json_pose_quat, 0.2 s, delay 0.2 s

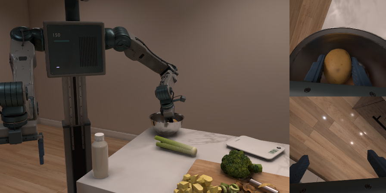R 724 -239 165, 0 0 -100, 0 100 0, 110. L 249 486 47, -18 38 -91, 84 -42 -34, 46. Camera 1569 -141 552, -92 32 -23, 33 94 0
{"right": {"position": [0.724, -0.239, 0.165], "rotation": [0.001, 0.000, -1.000, 0.001], "gripper": 0.110}, "left": {"position": [0.249, 0.486, 0.047], "rotation": [0.213, -0.843, -0.493, -0.020], "gripper": 0.046}}

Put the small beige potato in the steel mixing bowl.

{"right": {"rotation": [0.000, 0.000, -1.000, 0.001]}, "left": {"gripper": 0.063}}
